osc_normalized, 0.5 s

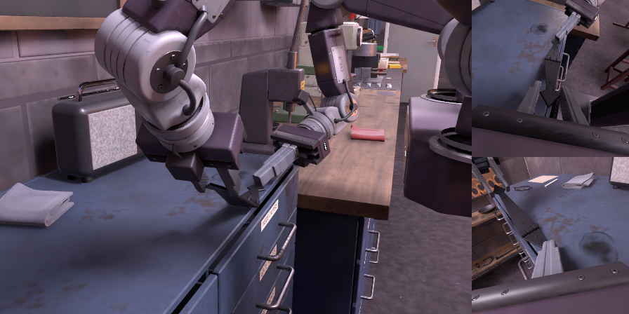R 403 -7 20, 43 81 -40, 89 -46 0, 0. L 393 233 91, 4 -72 -70, -100 -6 0, 36. Camera 174 762 300, 33 -90 -29, -94 -34 1

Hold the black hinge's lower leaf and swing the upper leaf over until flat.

[0.000, -0.001, 0.000, 0.000, 0.000, 0.000, 1.00, -0.009, 0.095, -0.377, 0.022, 0.004, 0.011, 0.40]
